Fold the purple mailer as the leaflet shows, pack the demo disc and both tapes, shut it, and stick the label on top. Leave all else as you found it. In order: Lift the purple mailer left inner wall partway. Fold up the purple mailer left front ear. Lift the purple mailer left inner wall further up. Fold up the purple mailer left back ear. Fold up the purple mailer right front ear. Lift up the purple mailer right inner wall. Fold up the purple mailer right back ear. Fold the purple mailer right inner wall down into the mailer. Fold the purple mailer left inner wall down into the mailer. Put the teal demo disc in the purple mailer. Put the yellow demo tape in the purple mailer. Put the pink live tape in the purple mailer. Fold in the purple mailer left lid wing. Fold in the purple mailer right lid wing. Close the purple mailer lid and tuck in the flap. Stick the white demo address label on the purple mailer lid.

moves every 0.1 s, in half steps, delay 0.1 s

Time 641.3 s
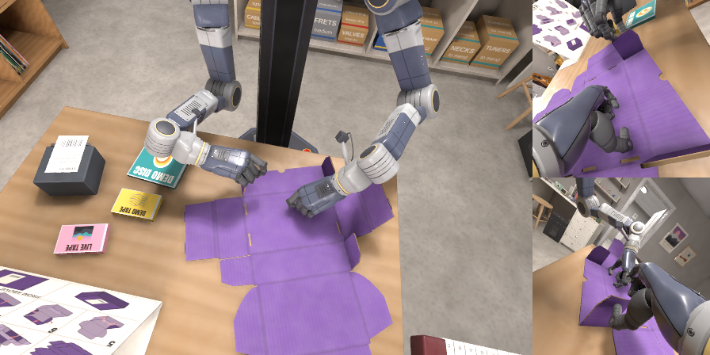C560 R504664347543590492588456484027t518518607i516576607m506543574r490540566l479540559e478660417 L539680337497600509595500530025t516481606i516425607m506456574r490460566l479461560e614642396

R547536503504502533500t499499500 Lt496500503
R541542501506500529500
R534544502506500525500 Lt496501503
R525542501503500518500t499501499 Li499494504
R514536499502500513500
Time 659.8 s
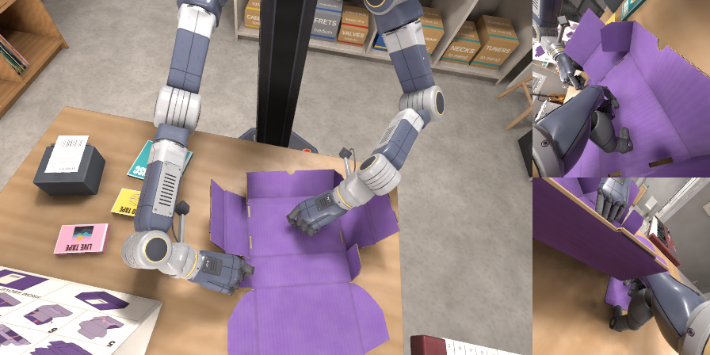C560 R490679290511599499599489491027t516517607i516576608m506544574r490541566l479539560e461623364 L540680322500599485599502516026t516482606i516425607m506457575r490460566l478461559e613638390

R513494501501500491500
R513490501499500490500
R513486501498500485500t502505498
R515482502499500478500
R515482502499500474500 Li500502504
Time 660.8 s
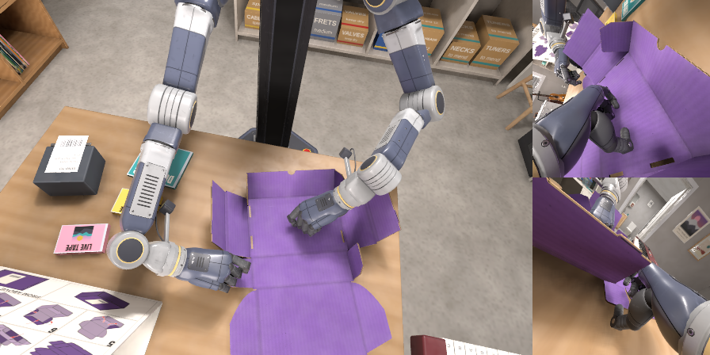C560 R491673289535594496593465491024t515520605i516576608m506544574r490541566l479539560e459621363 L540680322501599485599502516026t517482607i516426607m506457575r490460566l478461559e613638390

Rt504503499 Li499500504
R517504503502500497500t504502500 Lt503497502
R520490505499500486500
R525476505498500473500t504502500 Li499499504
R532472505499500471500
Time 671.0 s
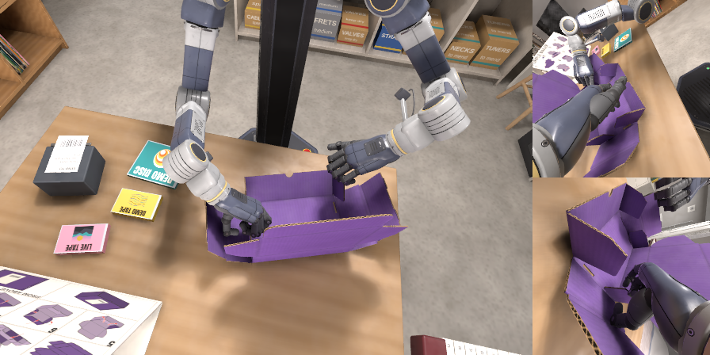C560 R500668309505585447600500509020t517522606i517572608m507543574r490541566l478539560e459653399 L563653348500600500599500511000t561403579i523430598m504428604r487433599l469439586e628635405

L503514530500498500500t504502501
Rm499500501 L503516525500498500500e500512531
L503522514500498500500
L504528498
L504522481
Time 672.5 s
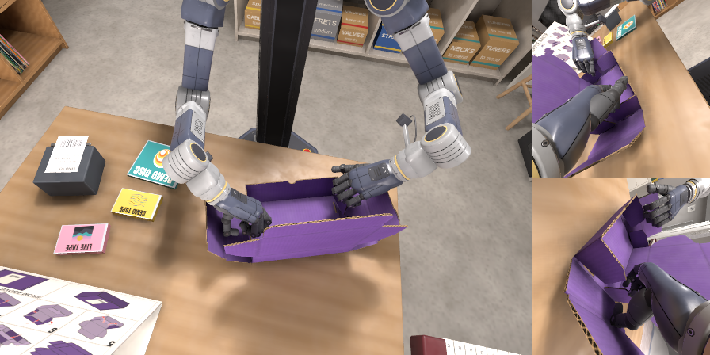C560 R499668309505585447600500509020t517522606i517572608m507544574r490541566l478539560e459653399 L567663335499600500599501513000t564404580i523433598m506430603r488435598l470442585e626635399

L503514472m499499502
L502514473
Rm499500502 L500512477
L497512486
L491514495m500500499
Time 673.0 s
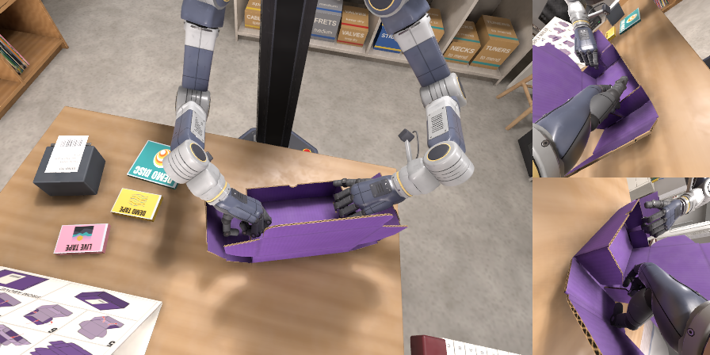C560 R499668309505585447600500509020t517522606i517572608m506544574r490541566l478539560e459653399 L567666328499600500599501513000t564404580i523433597m505430604r488435598l470442585e625632395

L491518499
L495522501i499499501
L498528503r499499501
L501532503i500498503
L502532504i500497504r499498503
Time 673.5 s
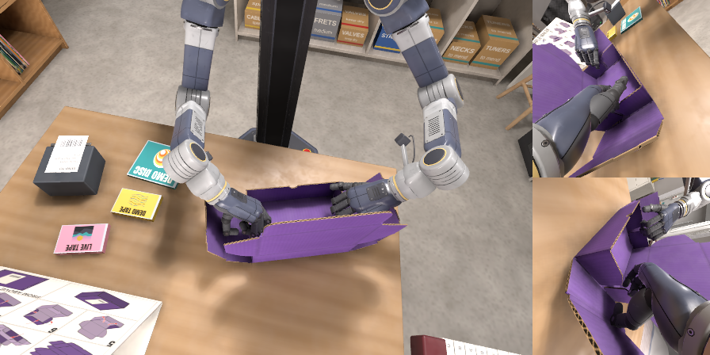C560 R499668309505585447600500509020t517522606i517572608m506544575r490541566l478539560e459653399 L565667327497600498599503513000t564404580i522434595m505430603r488436596l470442585e624634395

Li500497505r499498504
Li501497506r499498505
Li501497506
Li502497506r498499505
L507532504i502497506
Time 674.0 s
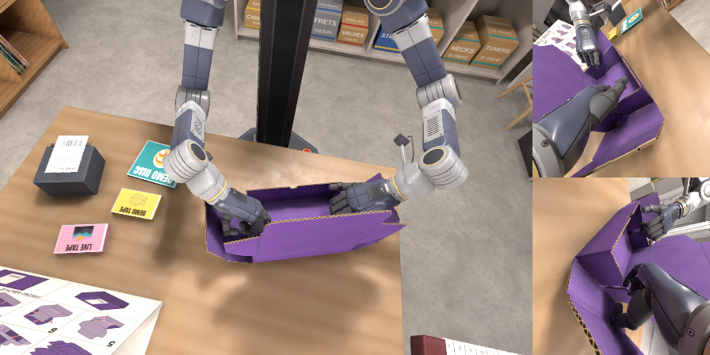C560 R499668309505585447600500509020t517522606i517572608m506544575r490541566l478539560e459653399 L564667327496600497599504512000t564404580i521432596m505430603r488435597l470442585e624634395

hold
Li502498506r498500504
Lr499500505
Rm501500500 Li502499506
hold
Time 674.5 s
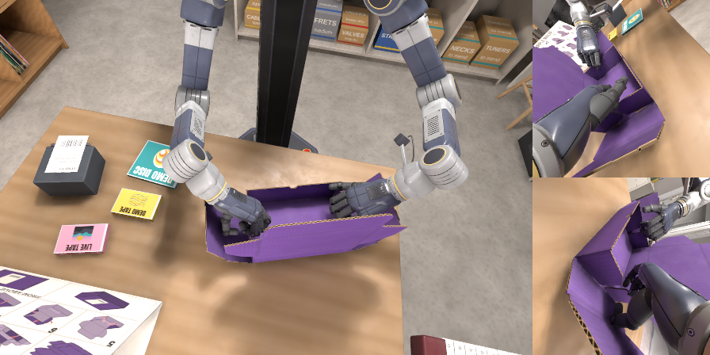C560 R499668309505585447600500509020t517522606i517572608m506544575r490541566l478539560e459653399 L564667327496600497599504512000t564404580i522432597m505430603r487436598l470442585e624634395

hold
hold
Lr498498504
R501496494500498500500m499500501
R503470483502496501500
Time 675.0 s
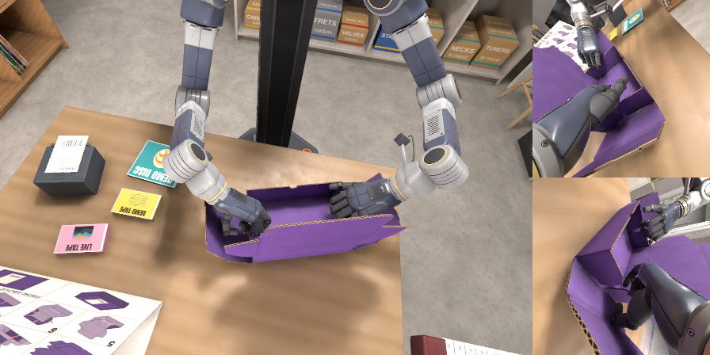C560 R499668309505585447600500509020t517522606i517572608m507543574r490541566l478539560e459653398 L564667327496600497599505513000t564404580i523433598m505430603r487436598l470442585e624634395

R503446476506494501500 Lr499498504
R499438486515498502500
R494438499522502502500m500500499 Lr499498504
R490438508530506501500
R480440514535508500500 Lr499498504
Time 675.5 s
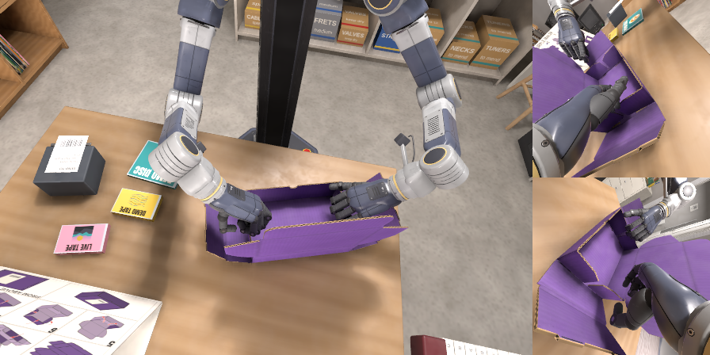C560 R498652308504592461600500510020t517522606i517572608m506544574r490541566l478539560e455644384 L564667327496600497599505513000t564404580i523433598m505430603r487435598l470442585e624634395

R464442518539510498500
R444446516538512495500
R425454513537512489500e452456478 Li501497505
R411468512533514487500e428456496
R403490510522516490500e420468517
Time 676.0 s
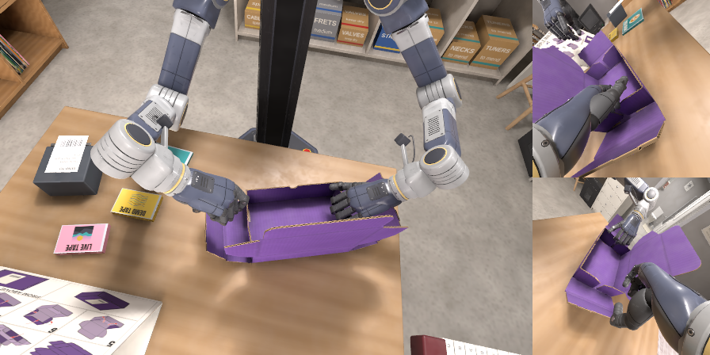C560 R481639314509599494600491497020t517522606i517572608m506543574r490541566l478539560e445632376 L565667326496600497599505513000t564404580i523433598m505430603r488435598l470442585e624634395

R403510507512518491500e424478534
R403526503506518494500e440492541
R416528501500516496500e463502534
R455518501499510497500
R488504500
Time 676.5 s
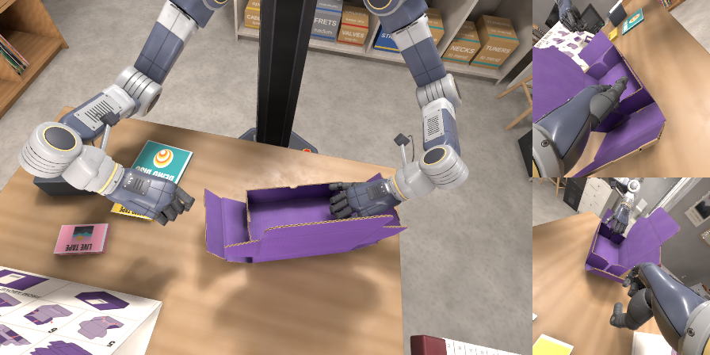C560 R458644315515599497597485482020t517522606i517572608m506543574r490541566l478539560e431630385 L564667326496600497599504513000t564404580i523432598m505430603r488435598l470442585e624634395

Li501498504
hold
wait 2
Rt500499502i500502503m500500502 Lr498499504
Rt501493510i500510512m499502516
Rt501481517i502522517m499518538
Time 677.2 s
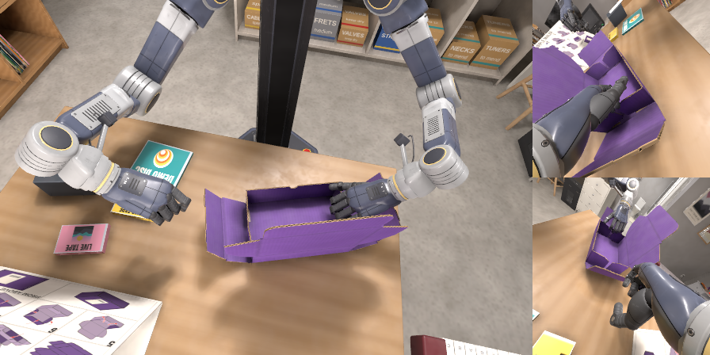C560 R458644315514599497597486482022t517521608i516574610m506543576r490541566l478539560e431630385 L564667327496600497599504513000t564404580i522432598m505430603r487435598l470442585e624634395

Rt499471514i506528511m500549546
Rt499474506i507521503m501558532
Rt498486500m501539511
Rt498494499m501520501
Rt499498499 Lr499498504
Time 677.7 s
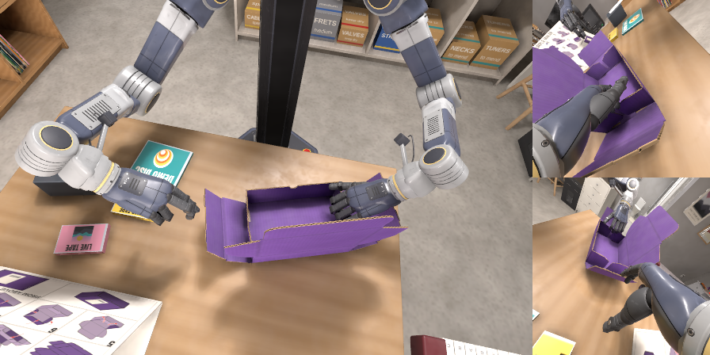C560 R458644315514599497597486482096t516490624i523606624m506600625r490541566l478539560e431630385 L564667327496600497599504512000t564404580i522432598m505430603r487435598l470442585e624634395

hold
R504502498
R499520495500496500500
R492546493500492500500t500505502i500497501m500499500
R495556492500490500500i500495501m500495499 Lr499499504
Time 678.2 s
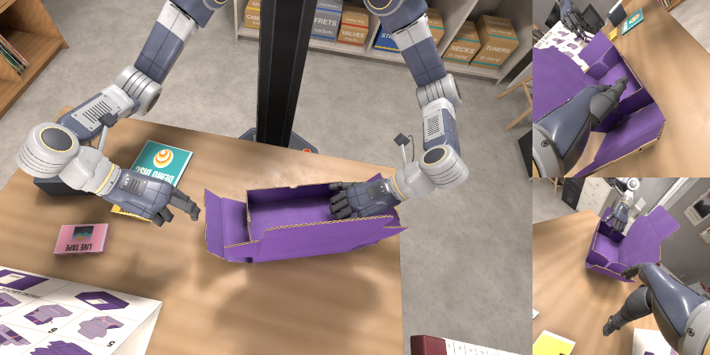C560 R458647314514599497598485484096t515488623i523605624m506606626r490541566l478539560e432630385 L564667327496600497599504513000t564404580i522432598m505430603r487435598l470442585e624634395

R506550494500490500500
R525528497499492497500m500501500
R547502500500494493500t500507501i500496501m500499501r500500499l500500499 Li501498503
R557488502500494493500t499503500i500495500m500494500r500499500l501500500
R563484503499494495500t499502500m500496500
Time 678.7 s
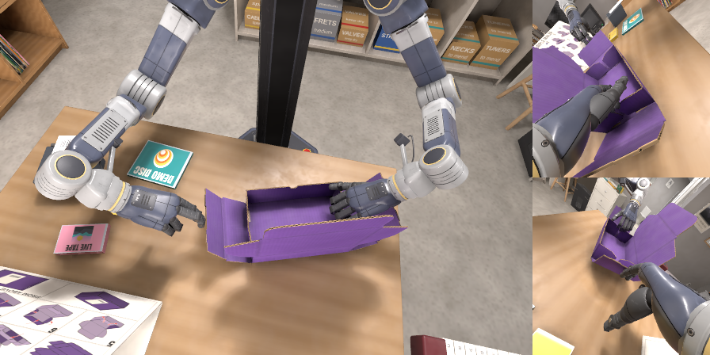C560 R464654314518598498598482492089t516497625i523599626m506602626r490541566l478539559e436633384 L564667327496600497599504512000t564404580i522432598m505430603r487435598l470442585e624634395

R563486503499492497500t500501499m500496500r500500501
R563488503500490500500t500507501i500498501m500496500r500500499 Li501499504
R566492502498490499500t501518501i500492501m500491500r500500497l500500498e515502490 Lr500499505
R568498503498492496500t501531499i500484501m500485499e516508496
R571506505493492491500t502535495i499482499m500483498r500500497l500500497e522516502
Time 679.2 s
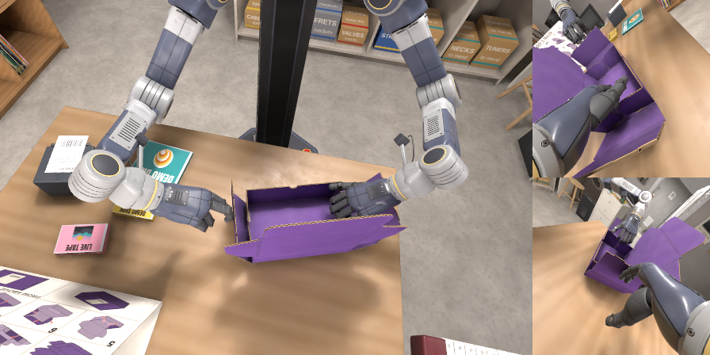C560 R481651315521598499598479500066t515509626i523590626m506591625r490540564l479539558e441634381 L564667327496600497599504512000t564404580i522432597m505430603r488436598l470442585e624634395

R571516505489492487500t502528493i499483498m500484497r500500497l501500497
R569524506488492481500t499481500i501505499m500504501r500500502l500500502 Li501498505
R562530505489492479500t498480503i501504500m500505503r500500502l500500502 Lr498498504
R551534505488494481500t498476502i501509500m500510502
R541540506489498484500t499496500i501505501m500497500r500500502l500500502
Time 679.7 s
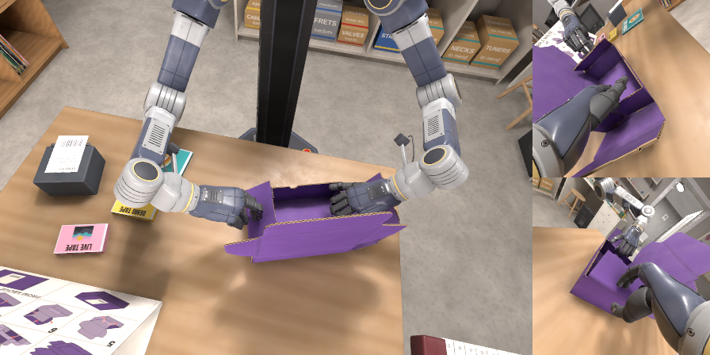C560 R499656316535593492593465510046t515517625i523575625m506582626r490540564l479539558e448642386 L564667327496600497599504513000t564404580i522433598m505430603r488436599l470442585e624634395

R528540503488500488500t500499500i501504501
R518534501489502496500m500496500
R509526501491502504500m500499500
R503520499491502511500t500502500i500501500r500501500
R498516499492502514500t500503500i500499500m500499500
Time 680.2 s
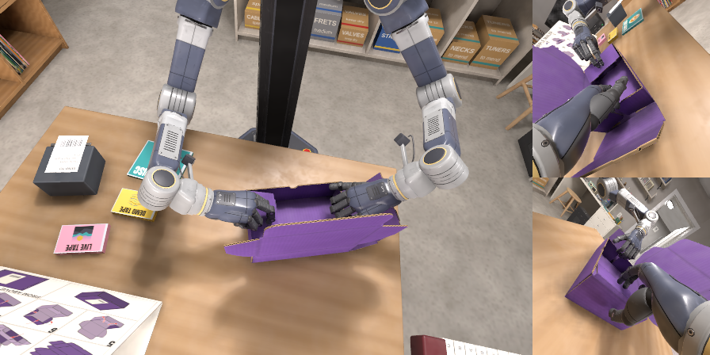C560 R504664317540590482591462513051t515514625i524582626m506579625r490540566l479539560e451647391 L565667327496600497599504513000t564404580i522433598m505430603r488435598l470442585e624634395

R498514499494502518500t500508499i499496499m500496499r500501499l500500499
R498512499497502521500r500500498l500500498
R497510498496502523500t500506499i500495499m500496499l500500498 Li502498505r498498503
R499508497495500527500t500504500i500496500m500496500r500500498l500500498 L507534504
R502510497495500532500t500503500i500496500 L507532504
